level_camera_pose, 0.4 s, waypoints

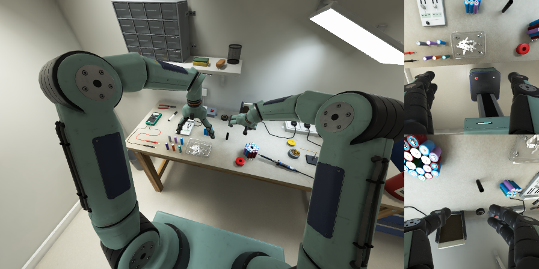R 237 599 663, -5 81 58, -95 -21 22, 82, tips 0 -57 177, 15 48 178, -15 48 178. L -35 525 527, 0 100 0, 97 0 -25, 152, tips 0 92 177, 15 -91 178, -15 -91 178. Camera 780, 0 72 70, 100 0 0
R559650416495581558405479522082t500500500i500500500m500500500 L491631382500600500597500475152t500500500i500500500m500500500

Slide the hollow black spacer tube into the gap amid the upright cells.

R546655427494571570405474518063t500514499i500491499m500491499
